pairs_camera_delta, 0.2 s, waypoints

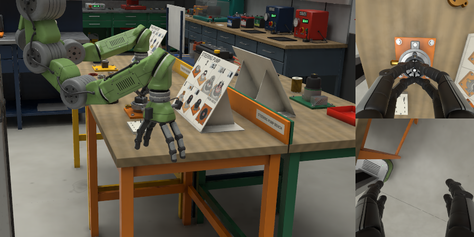R -54 91 1415, -1 96 28, 74 20 -64, 126, tips 18 -74 147, 18 74 147, -18 74 147, -18 -74 147. L -162 -114 2144, -2 96 28, 96 -6 28, 0, tips 18 6 147, 18 -8 147, -18 -5 146, -18 7 146. Base. Camera 589, 2 -96 -28

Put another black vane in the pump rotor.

R: position x=+0 y=+0 z=+0 rotation rx=+0.0 ry=+0.0 rz=-0.1 | L: position x=+1 y=+6 z=+1 rotation rx=+0.2 ry=+0.0 rz=+0.1 thumb thumb_x=+0 thumb_y=-7 thumb_z=-3 index index_x=+0 index_y=+11 index_z=-5 middle middle_x=+0 middle_y=+8 middle_z=-4 ring ring_x=+0 ring_y=-8 ring_z=-3 | base forward=-1 left=+0 turn_left=+0.0
